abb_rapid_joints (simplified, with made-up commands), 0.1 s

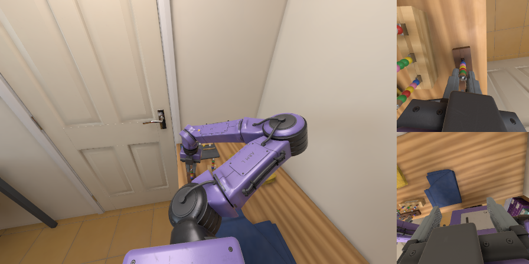R joints 148 2 83 62 88 145 -170, 355 46 496, 0 0 -100, 0 -100 0, 94. L joints 118 14 -91 134 96 -79 133, 74 550 110, 0 0 -100, -97 26 0, 19. Torso joints 698. Base. Head 84 33. Camera 60 89 635, 9 83 -55, 99 -10 0
T_ROB_R: MoveAbsJ [148.4,2.0,83.0,62.1,87.7,145.4,-170.4], v10, fine, tool0;
T_ROB_R: g_MoveTo 94.0;
T_ROB_L: MoveAbsJ [118.1,14.5,-90.6,133.5,96.4,-79.1,132.5], v10, fine, tool0;
T_ROB_L: g_MoveTo 18.8;
Set_torso [698.2];
Set_base [0.0,0.0,0.0];
Set_head [84.0,33.1];

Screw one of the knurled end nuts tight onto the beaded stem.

T_ROB_R: MoveAbsJ [148.4,2.0,83.0,62.2,87.7,145.4,-170.3], v10, fine, tool0;
T_ROB_L: MoveAbsJ [119.2,14.4,-90.6,133.5,95.2,-78.0,160.5], v50, fine, tool0;
T_ROB_L: g_MoveTo 14.8;
